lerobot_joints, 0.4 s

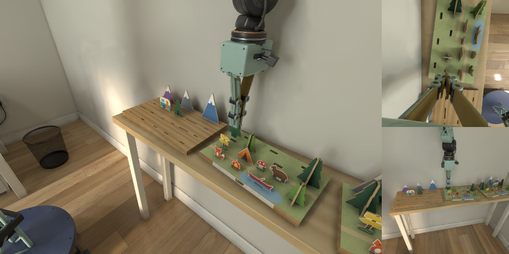R joints -22 65 81 -1 34 58, 874 331 862, 0 -1 -100, -59 -81 0, 3. Torso joints 307. Camera 844 -232 1184, -18 82 -54, 98 21 0
{"j1.pos": -21.5, "j2.pos": 65.2, "j3.pos": 81.1, "j4.pos": -0.5, "j5.pos": 33.8, "j6.pos": 58.1, "grip.pos": 2, "t1.pos": 307.0}

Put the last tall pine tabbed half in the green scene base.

{"j1.pos": -21.6, "j2.pos": 66.9, "j3.pos": 80.5, "j4.pos": -0.6, "j5.pos": 32.5, "j6.pos": 58.2, "grip.pos": 0, "t1.pos": 306.9}
